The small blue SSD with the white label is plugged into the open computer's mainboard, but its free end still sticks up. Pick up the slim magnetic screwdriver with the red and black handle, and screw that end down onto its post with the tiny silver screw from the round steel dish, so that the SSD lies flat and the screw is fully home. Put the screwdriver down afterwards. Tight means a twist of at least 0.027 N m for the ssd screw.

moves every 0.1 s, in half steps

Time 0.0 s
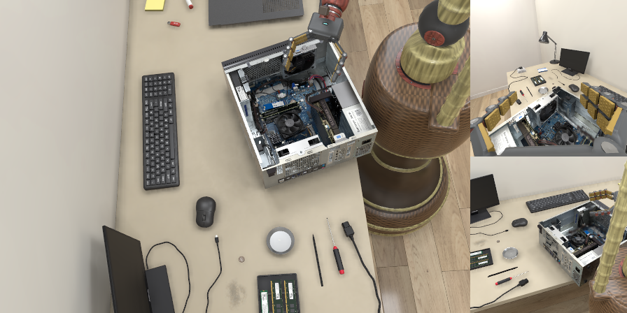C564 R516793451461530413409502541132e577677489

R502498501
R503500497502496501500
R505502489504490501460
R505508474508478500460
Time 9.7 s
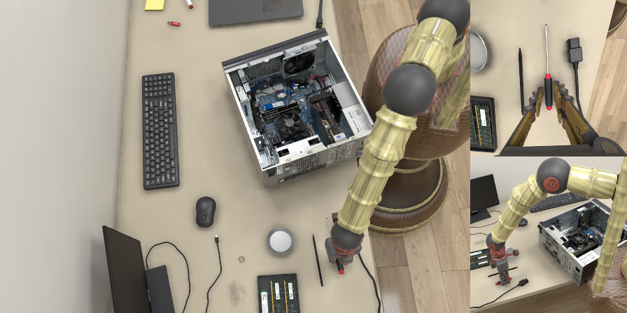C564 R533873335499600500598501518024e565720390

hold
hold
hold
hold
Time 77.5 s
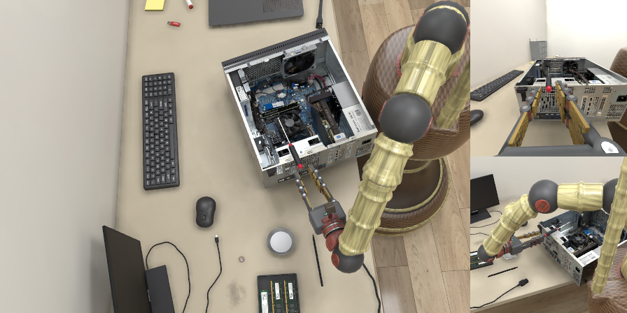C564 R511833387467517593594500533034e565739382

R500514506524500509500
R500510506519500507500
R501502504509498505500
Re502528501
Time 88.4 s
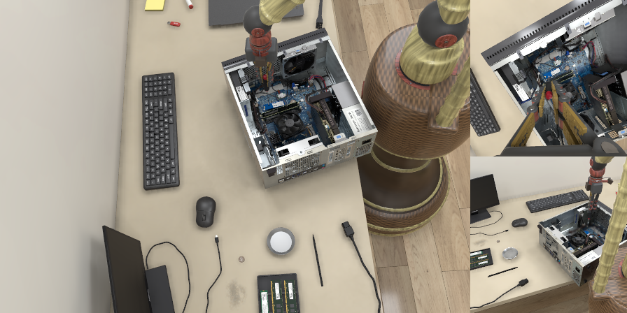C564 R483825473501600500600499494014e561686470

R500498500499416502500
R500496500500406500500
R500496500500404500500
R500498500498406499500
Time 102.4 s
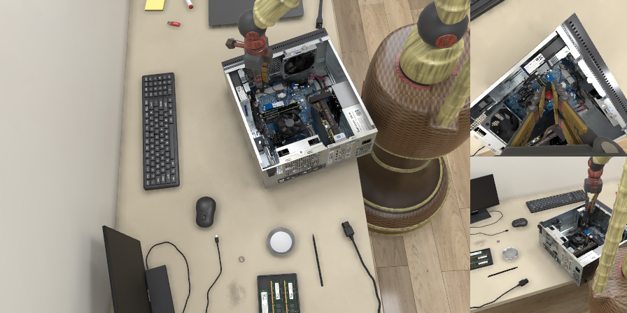C564 R479828472500600500532500595014e557688470

hold
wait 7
R501494502
Re506512500
R502494501
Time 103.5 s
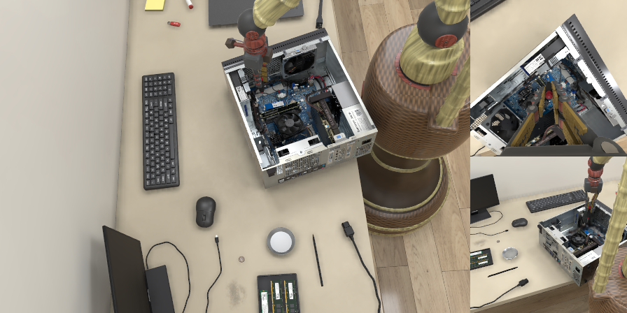C564 R479828473500600500532500595014e557688470

R504494501
hold
R501494502
R502494501
hold
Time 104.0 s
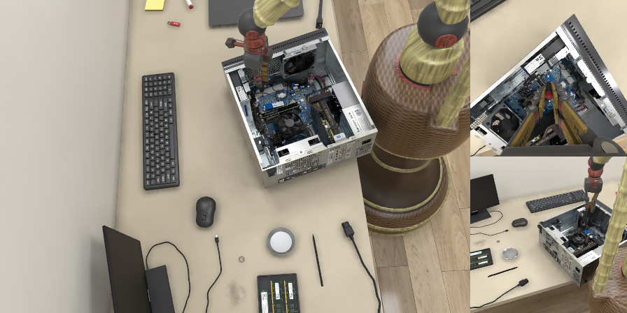C564 R479827472500600500532500595014e558688470

R504494501
hold
hold
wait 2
R501498504
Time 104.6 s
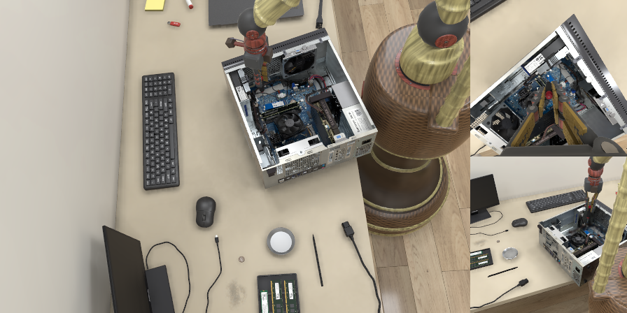C564 R479827472500600500532500595014e558688470

R502498507
R502498507
R504500507
R503502505
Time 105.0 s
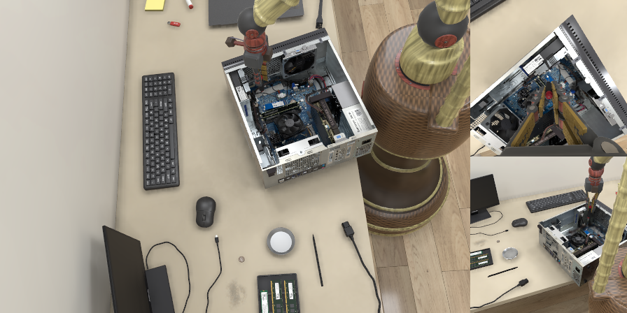C564 R479827474500600500532500595014e558688470

R503502503
R502502501
hold
hold
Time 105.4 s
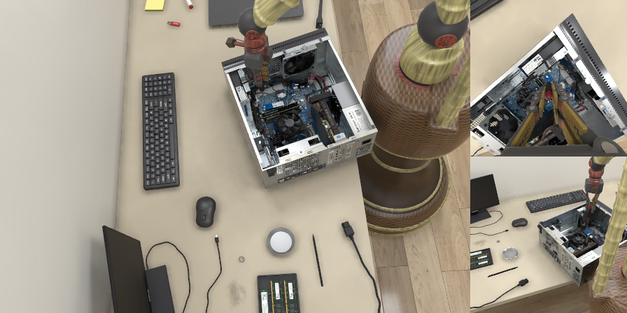C564 R479828474500600500532500595014e557689470

hold
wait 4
R502498501
hold
R502498499
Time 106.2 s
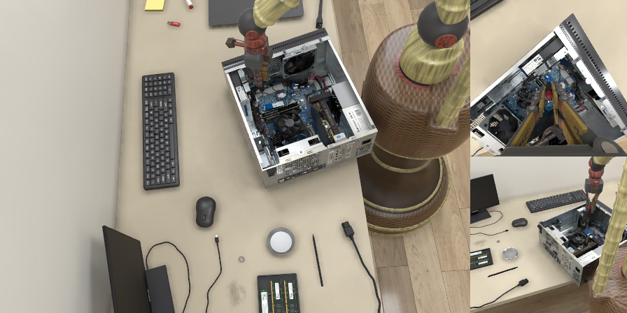C564 R479828474500600500532500595014e557689470

hold
Re498508501
R504496501
R504496499
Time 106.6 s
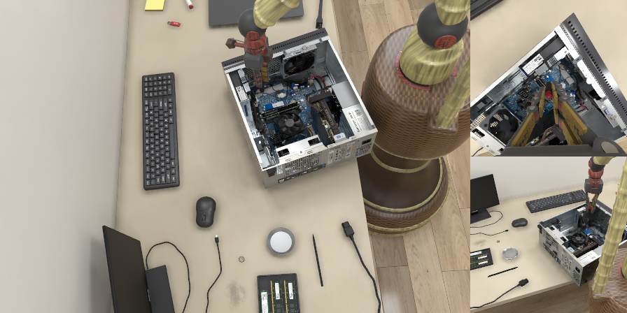C564 R479829473500600500532500595014e558690470

hold
hold
R502498501
hold
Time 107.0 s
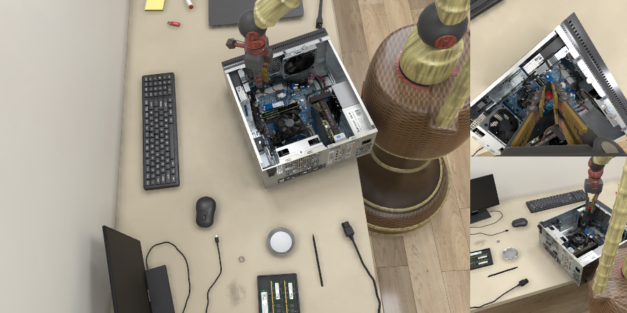C564 R479828473500600501532499595014e558689470

hold
hold
hold
hold
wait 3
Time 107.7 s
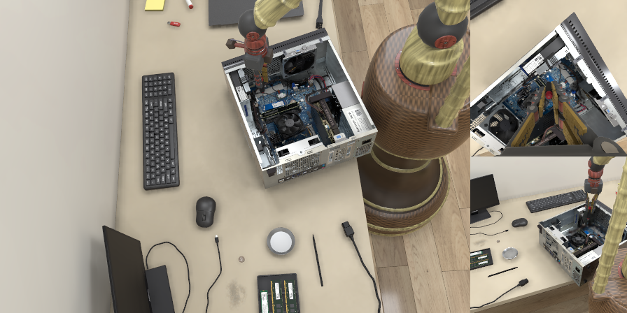C564 R479829473500600501532499595014e558689470

hold
hold
hold
hold
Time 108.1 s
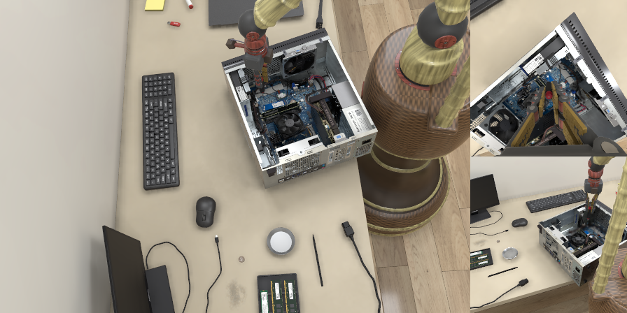C564 R479829473500600501532499595014e558689470

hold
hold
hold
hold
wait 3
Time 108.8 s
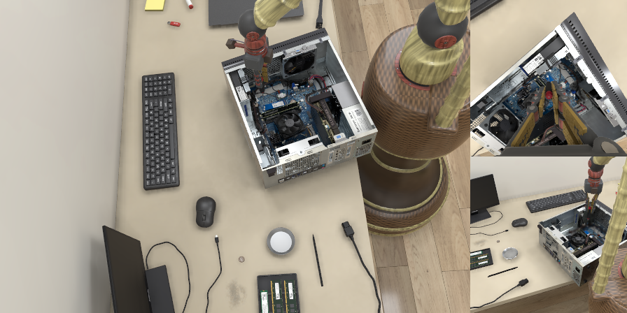C564 R479829473500600501532499595014e558689470

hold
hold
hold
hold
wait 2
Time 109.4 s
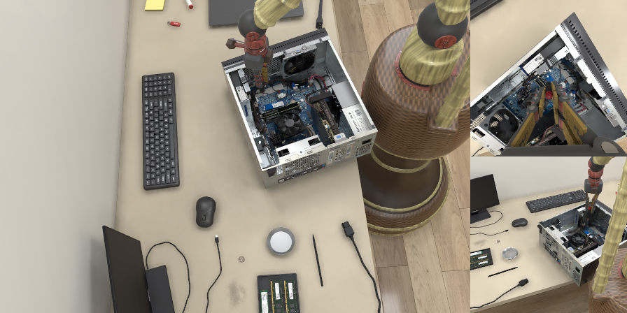C564 R479829473500600501532499595014e558689470

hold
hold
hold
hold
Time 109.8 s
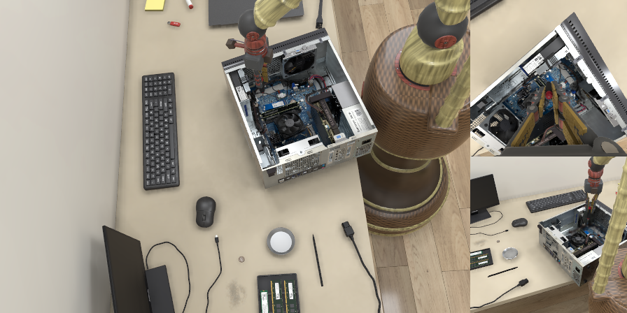C564 R479829473500600501532499595014e558689470

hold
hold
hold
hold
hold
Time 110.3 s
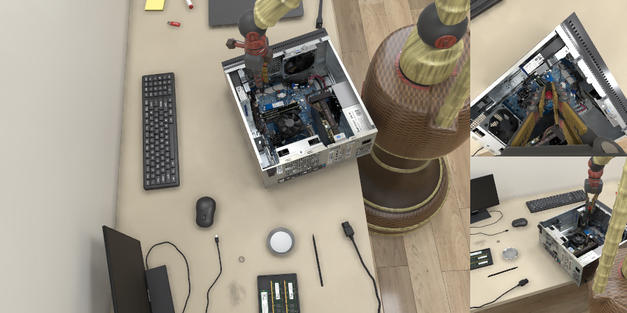C564 R479829473500600500532500595014e558689470

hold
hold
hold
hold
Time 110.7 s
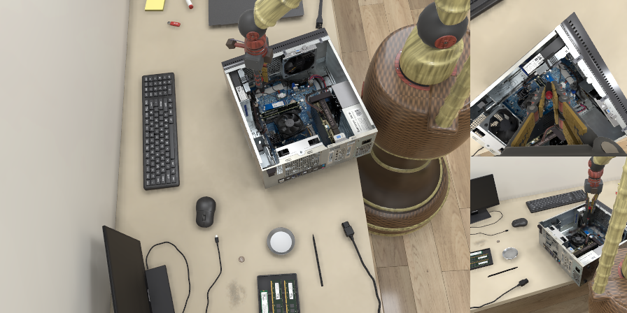C564 R479829473500600500532500595014e558689470

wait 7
R503498503
R503498505
hold
hold
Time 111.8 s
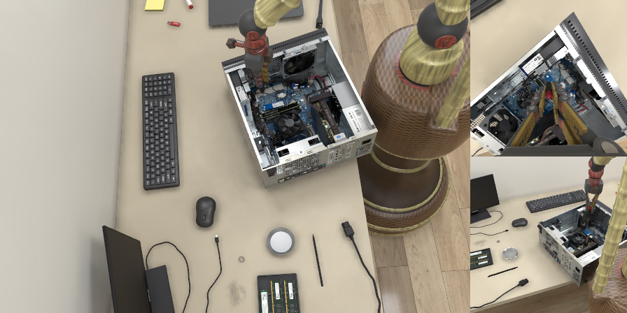C564 R479829473500600500532500595014e558690470

R503498503
hold
R503500503
hold
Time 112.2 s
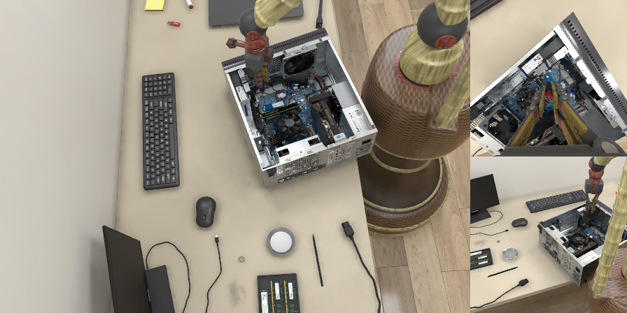C564 R479829474500600500532500595014e558690470

hold
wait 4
R502496501
hold
R502496499
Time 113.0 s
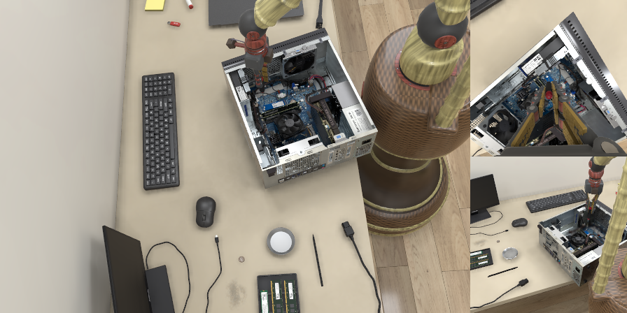C564 R479829474500600500532500595014e557690470

hold
hold
R502496501
hold
hold
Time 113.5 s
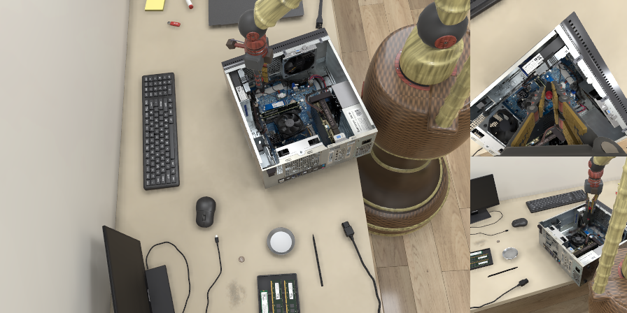C564 R479829473500600500532500595014e557690470

R502498501
hold
hold
hold
